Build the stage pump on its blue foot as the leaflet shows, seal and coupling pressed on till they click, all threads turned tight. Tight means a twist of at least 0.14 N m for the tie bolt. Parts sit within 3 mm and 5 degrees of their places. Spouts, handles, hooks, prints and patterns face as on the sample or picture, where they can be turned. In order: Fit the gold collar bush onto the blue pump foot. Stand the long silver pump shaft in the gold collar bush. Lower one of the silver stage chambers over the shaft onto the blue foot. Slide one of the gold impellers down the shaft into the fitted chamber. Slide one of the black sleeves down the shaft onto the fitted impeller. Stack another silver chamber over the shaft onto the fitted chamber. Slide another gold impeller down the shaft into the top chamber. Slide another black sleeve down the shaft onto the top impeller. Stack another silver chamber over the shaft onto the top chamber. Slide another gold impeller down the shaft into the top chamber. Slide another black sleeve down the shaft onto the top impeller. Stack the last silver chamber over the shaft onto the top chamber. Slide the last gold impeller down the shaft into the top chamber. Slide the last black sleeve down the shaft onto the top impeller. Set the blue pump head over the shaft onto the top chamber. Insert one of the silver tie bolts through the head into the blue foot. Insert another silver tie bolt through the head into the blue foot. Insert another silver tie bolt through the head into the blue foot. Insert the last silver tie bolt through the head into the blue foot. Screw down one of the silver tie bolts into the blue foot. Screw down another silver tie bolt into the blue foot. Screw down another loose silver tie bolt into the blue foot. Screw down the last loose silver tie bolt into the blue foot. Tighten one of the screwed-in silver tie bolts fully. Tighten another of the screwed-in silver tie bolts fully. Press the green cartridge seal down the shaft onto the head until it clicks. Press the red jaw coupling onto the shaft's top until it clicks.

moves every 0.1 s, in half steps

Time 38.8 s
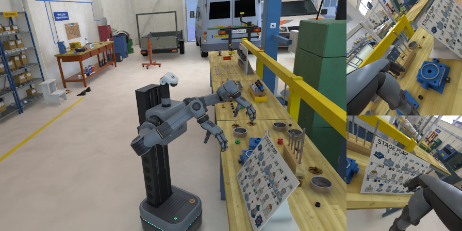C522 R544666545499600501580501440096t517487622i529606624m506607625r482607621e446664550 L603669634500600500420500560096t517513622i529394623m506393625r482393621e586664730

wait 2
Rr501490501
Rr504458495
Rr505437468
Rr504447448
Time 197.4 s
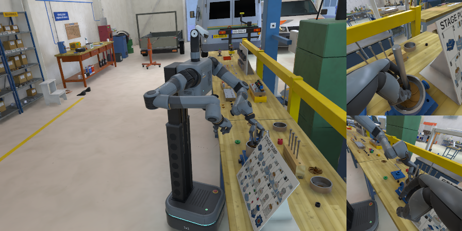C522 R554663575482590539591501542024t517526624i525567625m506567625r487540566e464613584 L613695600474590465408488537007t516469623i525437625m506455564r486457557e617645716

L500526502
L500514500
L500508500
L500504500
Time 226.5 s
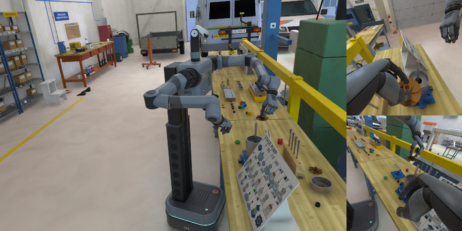C522 R554663575482590539591501542024t517526624i525567625m506567625r487540566e464612584 L630659618456590501487493599007t517471623i525439625m506455563r486457556e636595731

L485460409
L486470421
L490484441
L493496464
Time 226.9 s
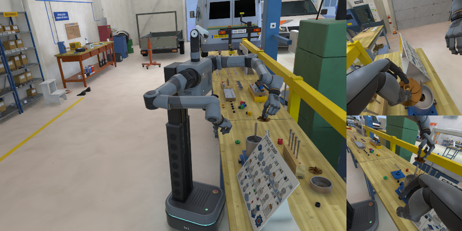C522 R554663574482590539591501542024t517526624i525567625m506567625r487540566e464612584 L627654602457590501487493599007t517471623i525439625m506455563r486457556e633594715

L499502484
L500502494
hold
hold
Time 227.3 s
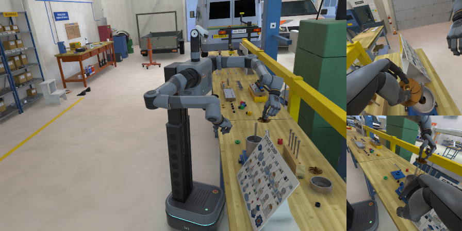C522 R554663575482590539591501542024t517526624i525567625m506567625r487540566e464613584 L627655601457590500487493599007t517471623i525439625m506455563r486457556e633595712

hold
L496500500
L488500499
L476500496
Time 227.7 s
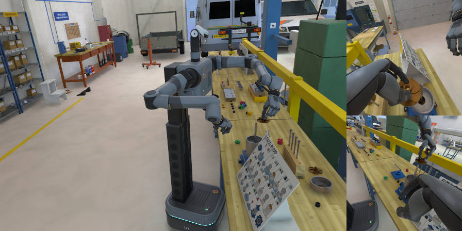C522 R554663575482590539591501542024t517526624i525567625m506567625r487540566e464613584 L625655600457590500487493599007t517471623i525439625m506455563r486457556e633595712

L465500492502500502500
L459500491
L459500491e495484490
L467504492
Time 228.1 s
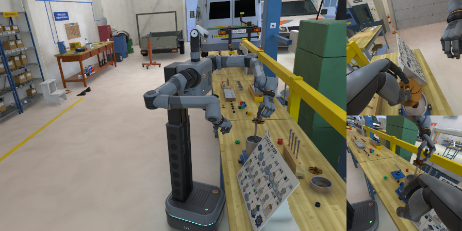C522 R554663574482590539591501542024t517526624i525567625m506567625r487540566e464612584 L617655598456590501487492599007t517471623i525439625m506455563r486457556e632593710

L475506494500500502500
L486510499
L496510500
L502510500
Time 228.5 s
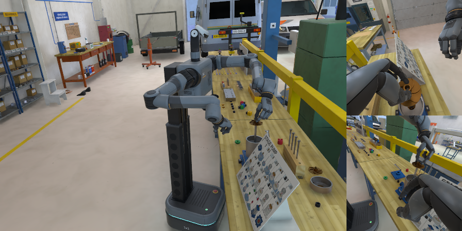C522 R554663575482590539591501542024t517526624i525567625m506567625r487540566e464612584 L614658598455589501487492599007t517471623i525439625m506455563r486457556e631593709

L502506500
L500502502
hold
hold
hold
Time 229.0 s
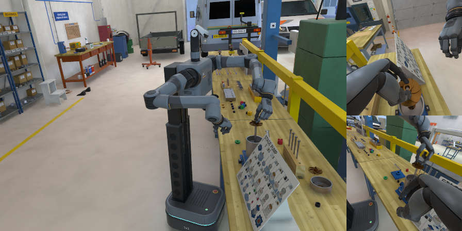C522 R554663575482590539591501542024t517526624i525567625m506567625r487540566e464612584 L614658598455589501487492599007t517471623i525439625m506455563r486457556e631594709

L500510500
L500522500
L500544502
L500560502
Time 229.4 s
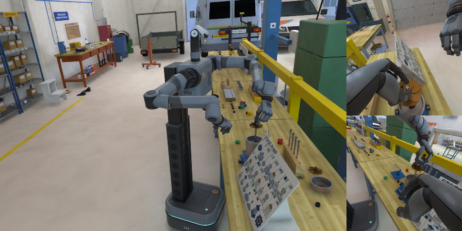C522 R554663575482590539591501542024t517526624i525567625m506567625r487540566e464612584 L614663598455589501487492599007t517471623i525439625m506455563r486457556e631597709

L498572502e495530490
L500574502
L500576502
L500574502
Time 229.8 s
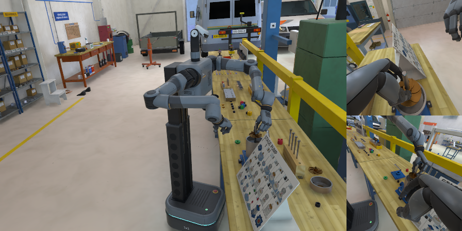C522 R554663575482590539591501542024t517526624i525567625m506567625r487540566e464612584 L614680598455589501487492599007t517471623i525439625m506455563r486457556e630605706

L498562502
L500548500
L500532500
L500520500
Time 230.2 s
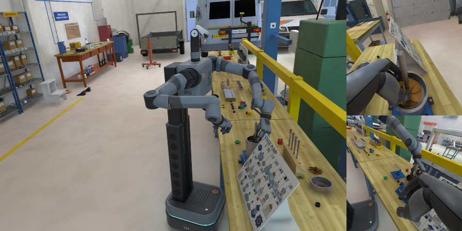C522 R554663575482590539591501542024t517526624i525567625m506567625r487540566e464612584 L614691598455589501487492599007t517471623i525439625m506455563r486457556e628613705

L500512502
L500508502
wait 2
Lt501496499i500504499
Lt499500500i500501500
Lt500501500i500499500
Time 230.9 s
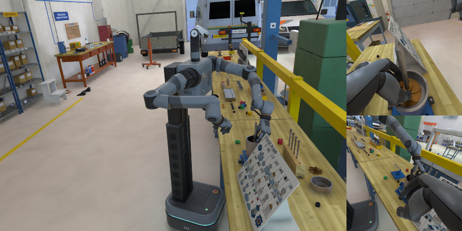C522 R554663575482590539591501542024t517526624i525567625m506567625r487540566e464612584 L614692598455589501487492599009t517472623i525438625m506455563r486457556e628614704

Lt500502500i500498500
Lt500502500i500498500
Lt500503500i500497500
Li500497500
hold
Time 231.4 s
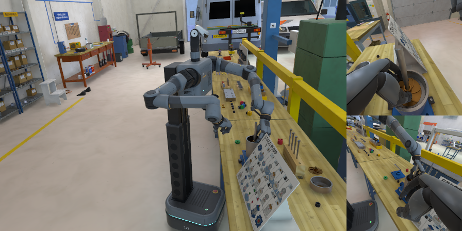C522 R554663575482590539591501542024t517526624i525567625m506567625r487540566e464612584 L614693598456590501487492599014t517475623i525434625m506455563r486457556e628614704

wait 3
L500498500
L500488500e502484502
L500472500
L508454501i500499500m500501503r500501503
